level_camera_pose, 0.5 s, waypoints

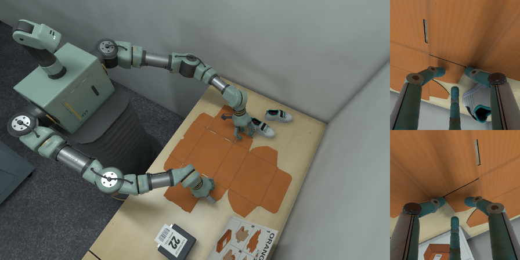R 24 1085 235, 36 93 -9, 93 -35 7, 44, tips 0 -30 147, 26 15 146, -26 15 146. L 215 1086 547, 25 93 -29, -19 34 92, 44, tips 0 30 147, 26 -15 147, -26 -15 147. Base. Camera 1111, -3 88 47, 100 4 0
R506771309536593491593465507044t500500500i500500500m500500500 L554771387525593471481534592044t500500500i500500500m500500500 B500500500

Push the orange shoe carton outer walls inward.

R495771314536593491593465507045 L542772391525593471481534592045t500502500
